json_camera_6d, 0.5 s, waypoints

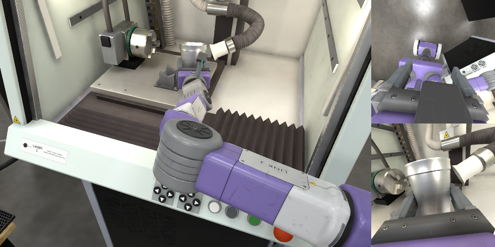R 22 -199 876, -2 -64 76, 100 1 4, 72. L 59 178 51, -3 75 67, -44 -61 66, 94. Camera 516, 3 -75 -67
{"right": {"position": [0.022, -0.199, 0.876], "rotation": [0.030, -0.764, -0.644, 0.999, 0.009, 0.036], "gripper": 0.072}, "left": {"position": [0.059, 0.178, 0.051], "rotation": [-0.896, 0.277, -0.347, -0.443, -0.605, 0.661], "gripper": 0.094}}

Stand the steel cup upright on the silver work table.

{"right": {"position": [0.022, -0.184, 0.889], "rotation": [0.030, -0.765, -0.644, 0.999, 0.009, 0.036], "gripper": 0.068}, "left": {"position": [0.058, 0.178, 0.051], "rotation": [-0.896, 0.277, -0.347, -0.444, -0.605, 0.661], "gripper": 0.094}}
